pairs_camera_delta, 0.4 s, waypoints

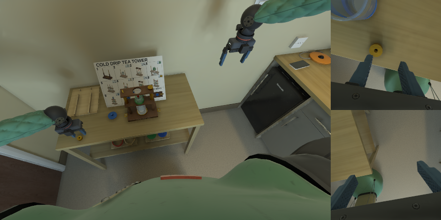R 349 -254 727, 0 55 84, 98 -16 11, 110. L -497 139 798, -1 55 84, 97 -20 14, 48. Base. Camera 807, 0 -55 -84

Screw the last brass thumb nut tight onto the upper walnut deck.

R: position x=+0 y=+0 z=+0 | L: position x=-26 y=+12 z=+9 rotation rx=+0.3 ry=-6.1 rz=-9.7 | base forward=+0 left=+0 turn_left=+0.0
